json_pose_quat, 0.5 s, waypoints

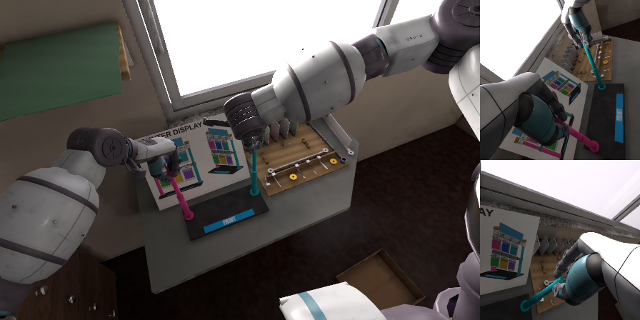R 654 157 289, 0 -1 -100, 86 -50 0, 9, tips 20 43 153, 31 73 154, 6 72 154. L 606 427 289, 0 0 -100, -76 65 0, 6, tips 24 -42 153, 31 -66 153, 6 -72 156. Base. Camera 132 279 865, 63 -9 -77, -20 -98 -5
{"right": {"position": [0.654, 0.157, 0.289], "rotation": [0.005, 0.867, 0.499, -0.005], "gripper": 0.009, "thumb": [0.020, 0.043, 0.153], "index": [0.031, 0.073, 0.154], "middle": [0.006, 0.072, 0.154]}, "left": {"position": [0.606, 0.427, 0.289], "rotation": [0.003, 0.420, -0.907, 0.001], "gripper": 0.006, "thumb": [0.024, -0.042, 0.153], "index": [0.031, -0.066, 0.153], "middle": [0.006, -0.072, 0.156]}, "base": [0.000, 0.000, 0.000]}

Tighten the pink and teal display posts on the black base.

{"right": {"position": [0.652, 0.155, 0.289], "rotation": [0.003, 0.617, 0.787, -0.005], "gripper": 0.019, "thumb": [0.021, 0.038, 0.153], "index": [0.030, 0.079, 0.154], "middle": [0.006, 0.078, 0.154]}, "left": {"position": [0.609, 0.427, 0.288], "rotation": [0.001, 0.731, -0.682, -0.001], "gripper": 0.021, "thumb": [0.021, -0.037, 0.153], "index": [0.029, -0.078, 0.155], "middle": [0.006, -0.079, 0.154]}}
